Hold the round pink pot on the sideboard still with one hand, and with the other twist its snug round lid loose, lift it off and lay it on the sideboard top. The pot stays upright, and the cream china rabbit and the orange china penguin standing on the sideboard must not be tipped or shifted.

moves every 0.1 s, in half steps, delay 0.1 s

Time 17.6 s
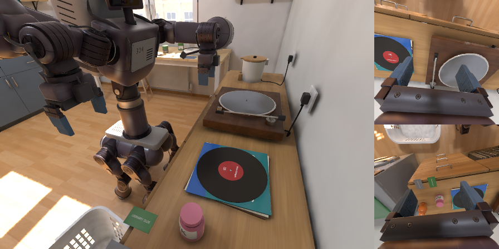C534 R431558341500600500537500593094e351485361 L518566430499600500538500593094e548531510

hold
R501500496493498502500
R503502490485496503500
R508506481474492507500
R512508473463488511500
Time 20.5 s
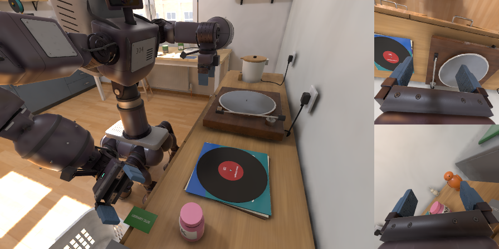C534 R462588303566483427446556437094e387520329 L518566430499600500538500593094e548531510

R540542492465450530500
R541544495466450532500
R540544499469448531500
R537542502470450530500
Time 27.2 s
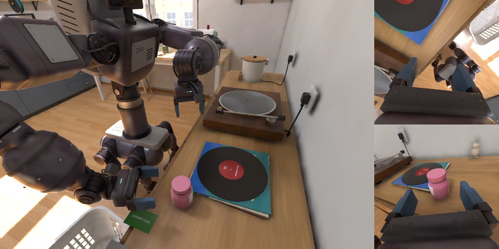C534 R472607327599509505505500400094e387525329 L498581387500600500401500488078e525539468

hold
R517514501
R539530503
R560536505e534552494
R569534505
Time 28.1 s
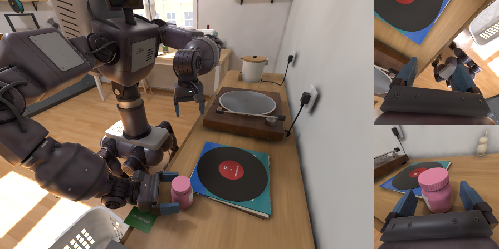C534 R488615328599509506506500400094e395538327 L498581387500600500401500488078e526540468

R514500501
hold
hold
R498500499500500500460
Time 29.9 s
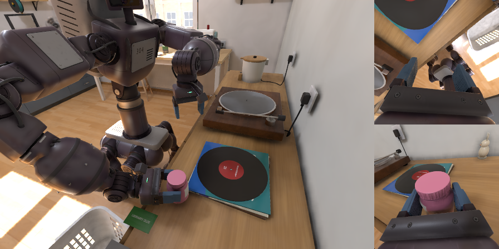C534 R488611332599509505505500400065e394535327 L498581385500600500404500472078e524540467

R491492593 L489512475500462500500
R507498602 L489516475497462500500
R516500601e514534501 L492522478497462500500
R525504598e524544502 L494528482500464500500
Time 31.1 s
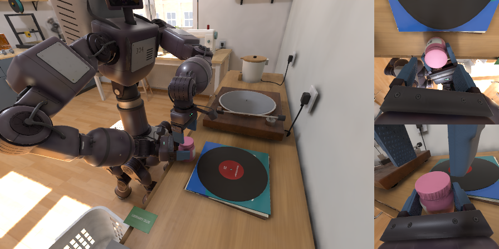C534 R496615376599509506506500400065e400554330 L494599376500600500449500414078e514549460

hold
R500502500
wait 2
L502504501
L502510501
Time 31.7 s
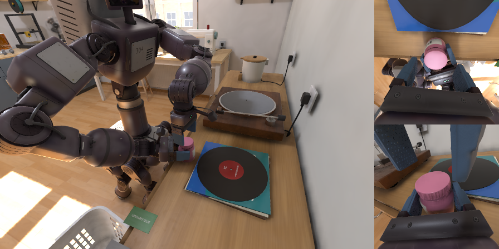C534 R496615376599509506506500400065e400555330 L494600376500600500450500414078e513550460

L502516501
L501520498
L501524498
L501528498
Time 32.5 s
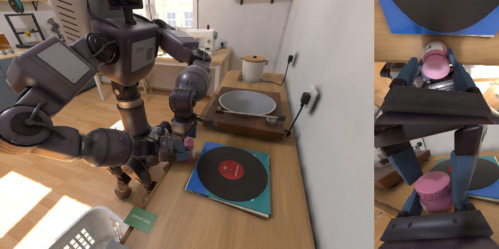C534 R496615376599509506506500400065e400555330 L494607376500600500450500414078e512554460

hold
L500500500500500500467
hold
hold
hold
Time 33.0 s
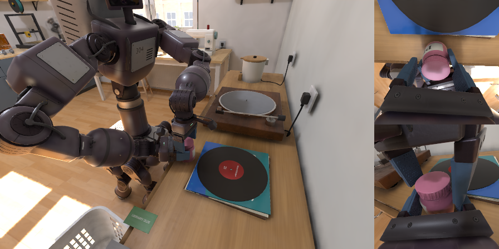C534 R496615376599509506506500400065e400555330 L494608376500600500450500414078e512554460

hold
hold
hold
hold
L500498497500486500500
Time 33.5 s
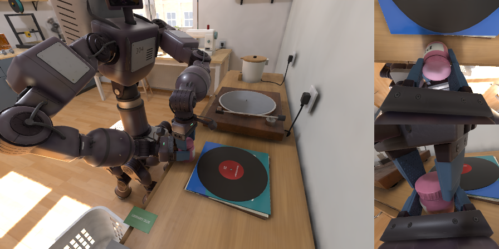C534 R496615376599509506506500400065e400555330 L494608376500600500450500414055e512554460

L500498497500472500500
L500498497500456500500
L501498498497440500500
L501498498497426500500e493518502
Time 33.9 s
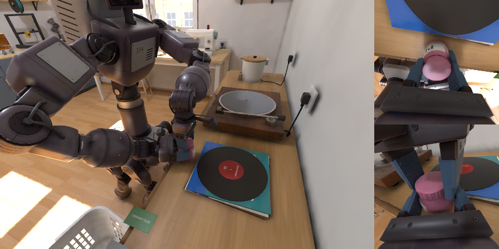C534 R496615376599509509509500400065e400554330 L494608376500600501466501406055e511554460

L501498498499414502500
L500498497499402502500e498500499
L500498497497398500500
L500498497497398500500
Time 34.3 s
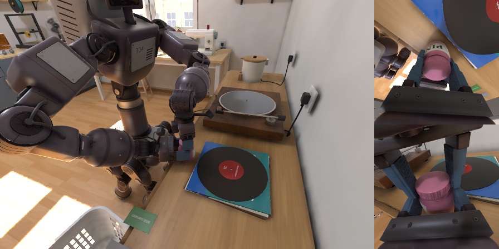C534 R496615376599509506506500400065e400554330 L494608376500600501519501402054e510557460

L498498499497400500500
L498498499497414500500e502500501
R499502502502500501500 L500498500497434500511
L500500500497464500500
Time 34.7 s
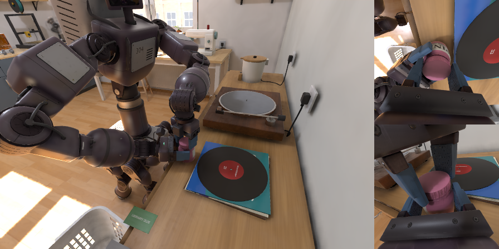C534 R496615376599508506506499400065e400555330 L494608376500600501581500441055e510557460

hold
L500500497498498499500
hold
R500502500 L500500500
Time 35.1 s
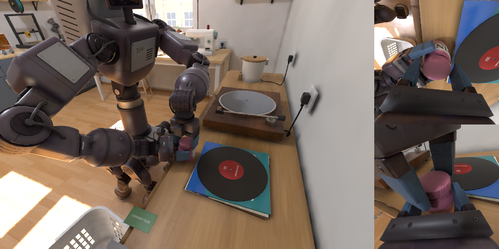C534 R496615376599509506506500400065e400555330 L494608376500600500586500450066e510557460

L502500501500506500500
L502500501500532500500
L500500500500562500500
L500500500500588500500
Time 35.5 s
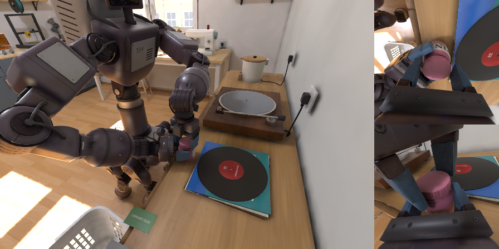C534 R496615376599509506506500400065e400555330 L494608376500600500578500437066e510557460

L500500500500604500500
L500500500501610498500
L501500498503612500500
L501500498503612500500
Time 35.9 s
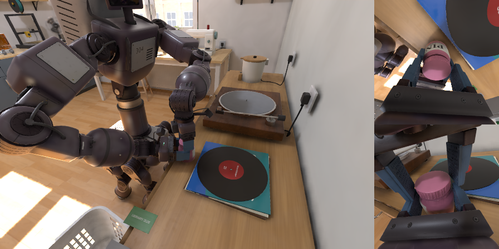C534 R496615376599509506506500400065e400555330 L494608376500600500515500401066e512554460

L500500500500612500500
L500500500500612500500
L502500501501612498500
L500500500501612498500
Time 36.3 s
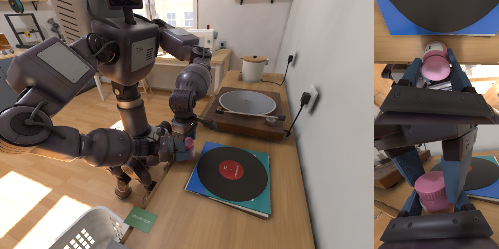C534 R496615376599509506506500400065e400555330 L494608376500600500439500421066e513550459

L501498498500612500500
L500500500503612500500
L500500500503612500500e501496498
L498500499502612501500
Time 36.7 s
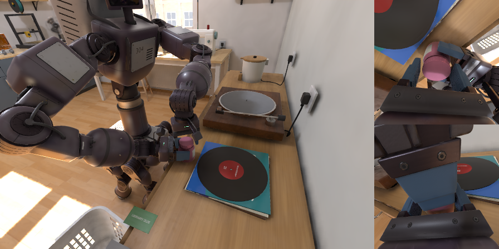C534 R496615376599509506506500400065e400555330 L494608376500600500401500489066e513547459

L500500500500610500500
L503500500501594498500
L500500500501572498479
L500500500500542500500
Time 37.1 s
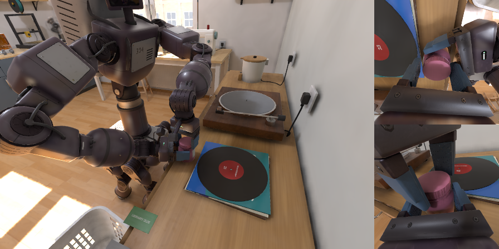C534 R496615376599509506506500400065e400555330 L494608376500600500418500557066e513546458

hold
hold
hold
hold
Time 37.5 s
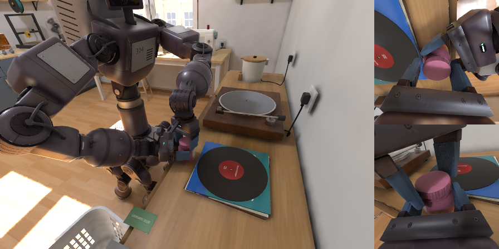C534 R496615376599509506506500400065e400555330 L494608376500600500426500567065e514546459

hold
hold
L500500500500496500500
L500500500500474500500
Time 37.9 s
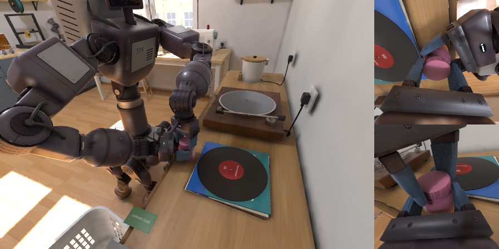C534 R496615376599509506506500400065e400555330 L494608376500600500425500567054e514546459

L500500500500444500500
L500500500499416502500
L500500500499398502500
L500500500499388502500
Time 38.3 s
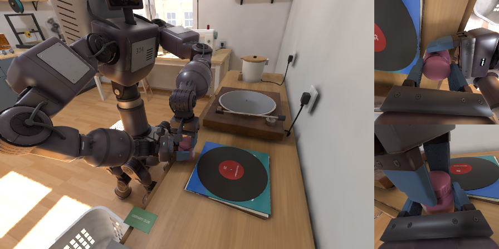C534 R496615376599509506506500400065e400555330 L494608376500600500404500528054e514546459

L498500499499386502500
L498500499497386500500e496516505
L498500499497386500500
L498500499497386500500
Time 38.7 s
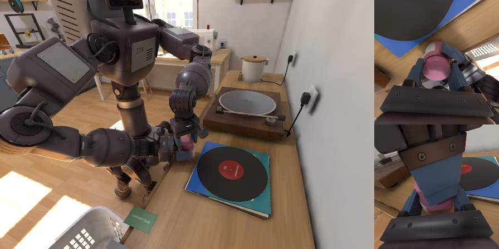C534 R496615376599509506506500400065e400555330 L494608376500600501409501458054e513548459

L498500499497388500500
L498500499496388499500
L498500499496386499500
L500500497496386499500
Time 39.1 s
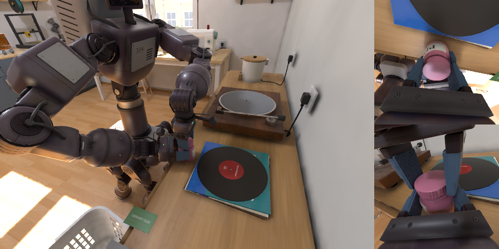C534 R496615376600508506506499400065e400555330 L494608376500600501478501403054e512551459

L500500497496386499500
L500500497496386499500e496522505
L500500497496390499500
L500498497497404497500
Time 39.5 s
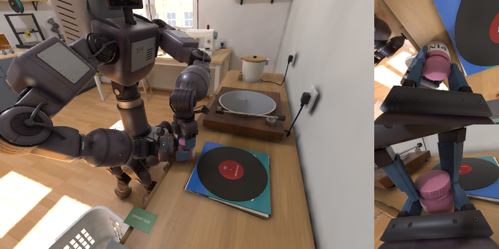C534 R496615376600508506506499400065e400555330 L494608376499600501556502417054e511554460

L500496497497426497500
L500492497497458497500
L498490499498484499500
hold
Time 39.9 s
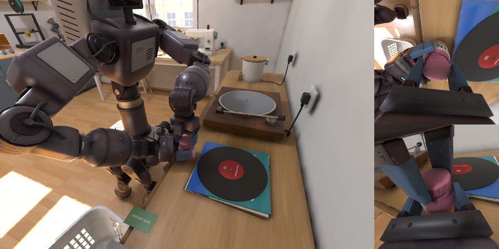C534 R496615376599509506506500400065e400555330 L494607376500600500586500449054e511556460

L498496499
hold
hold
L502482504500506500500
L504466511500516500500
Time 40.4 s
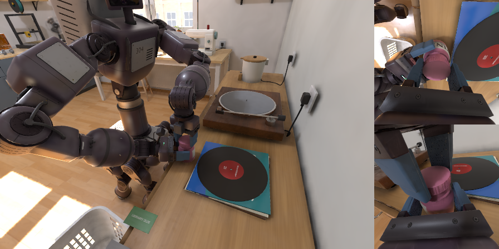C534 R496615376599509506506500400065e400555330 L494606376501600500586500450054e511556460

L512462526502542501500
L517474542502570501500
L524486559502584501500
L528496567503588500500
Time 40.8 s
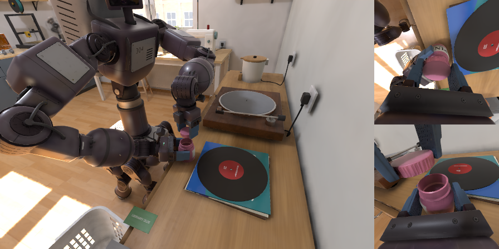C534 R496615376599509506506500400065e400554330 L496599381500600500568500427054e517552464

L528508570503588500500
L528520567503588500500
L524534559502588501500
L520546548502586501500
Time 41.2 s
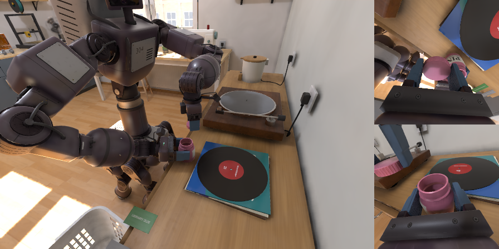C534 R496615376599509506506500400065e400554330 L502600394501600500512500401054e529552476

L515562535500572500500
L511572525500556500500
L506574515500532500500
L503568505
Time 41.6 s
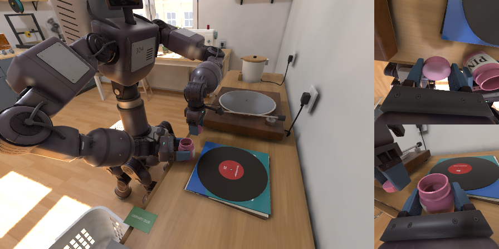C534 R496615376599509506506500400065e400554330 L505614403500600500457500410054e532555484

L500556500
L500542500
L500528500
L502520501
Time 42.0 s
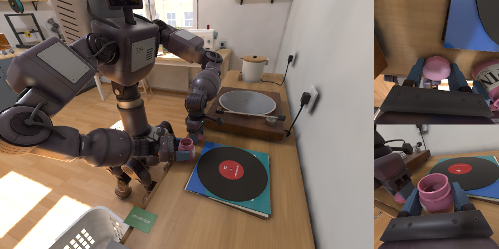C534 R496615376599509506506500400065e400554330 L505625403500600500456500410054e530561484

hold
L500504500
hold
hold
L500500500
hold
hold
hold
L500500500500500500521
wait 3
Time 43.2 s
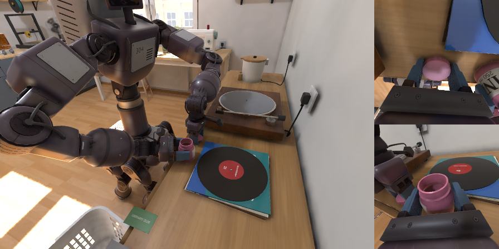C534 R496615376599509506506500400065e400555330 L505626403500600500456500410054e530562485

hold
hold
hold
hold
R500498497 L501494498
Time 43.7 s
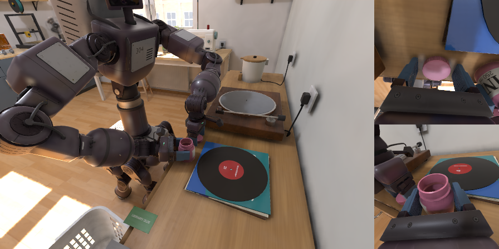C534 R496615376599509506506500400065e400555330 L505626403500600500456500410075e530562485

R496488489 L500480500
R490478474 L500458500
R481472454 L499430502
R472478436 L499410502
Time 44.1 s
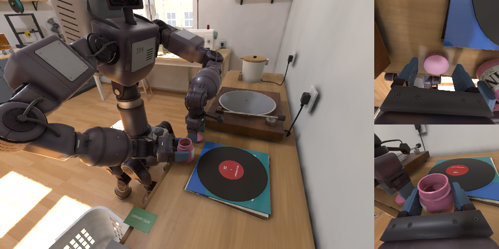C534 R494612372599509506506500400065e399551329 L506620403500600500456500410075e531560485

R468486419 L497402503
R466490412 L494404508500500500519
R467492411 L493404515
R470494411 L492412519
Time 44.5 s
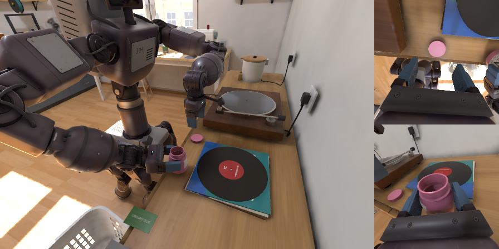C534 R487609356599509506506500400065e393540328 L505600404500600499456499410075e535550485

R474498409e493464499 L493432518
R479498405 L493456515
R488498405 L498480509
R498500405
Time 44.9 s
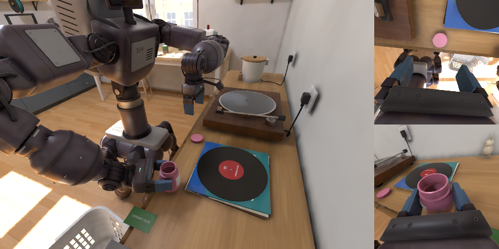C534 R482609336599509506506500400065e390532328 L504587408500600499456500410094e538542487

R515502406
R531502412
R549504421 L498500499
R559508435
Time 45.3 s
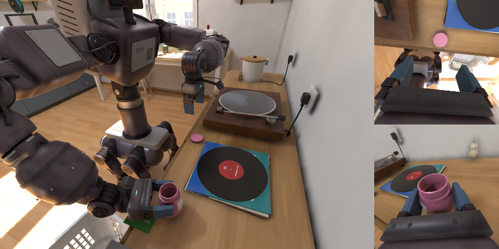C534 R485610317599509506506500400065e392532328 L504587408500600500456500410094e538542487

R562512450
R554514466
R542516480
R526520490
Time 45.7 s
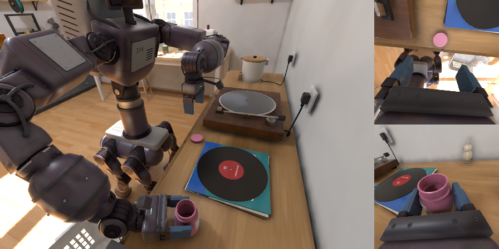C534 R497612307599509506506500400065e399540327 L504587408500600500456500410094e538542487

R513516497
R503512500
hold
hold
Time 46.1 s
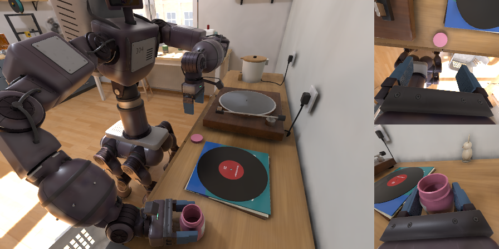C534 R499615306599509505506500400065e402545328 L504587408500600500456500410094e538542487

R499502502501500498500
hold
hold
R500500500500500500500
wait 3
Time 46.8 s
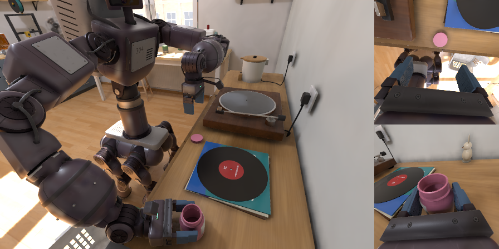C534 R499615307599509505506500400065e402545328 L504587408500600500456500410094e538542487

hold
hold
hold
hold
R500500500500500500520
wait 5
